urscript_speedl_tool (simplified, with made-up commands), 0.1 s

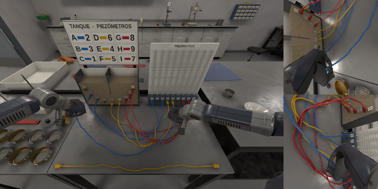R 212 564 389, 37 92 16, -75 19 63, 0, tips 19 38 106, 20 49 107, 7 45 63, -10 42 56, -22 42 51. L -374 503 385, -46 88 12, -73 -30 -62, 0, tips 16 -38 106, 19 -53 108, 7 -43 69, -10 -41 61, -21 -40 56. Base. Head 0 41. Camera 624, 0 66 75, 100 0 0

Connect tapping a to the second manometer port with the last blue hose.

right: speedl(in_tool([-0.093, 0.238, -0.038, -0.67, -0.28, -0.75]), a=5)
right: rq_move(255)
right: set_thumb([0.000, 0.000, 0.000])
right: set_index([0.000, 0.000, 0.000])
right: set_middle([0.000, 0.000, 0.000])
right: set_ring([0.000, 0.000, 0.000])
right: set_little([0.000, 0.000, 0.000])
left: speedl(in_tool([-0.191, -0.053, -0.048, 0.47, -0.41, 0.88]), a=5)
left: rq_move(255)
left: set_thumb([0.000, -0.010, -0.011])
left: set_index([0.005, 0.018, -0.015])
left: set_middle([0.000, 0.000, 0.000])
left: set_ring([0.000, 0.000, 0.000])
left: set_little([0.000, 0.000, 0.000])
set_base([0.000, 0.000, 0.00])
set_head([0.00, 0.00])
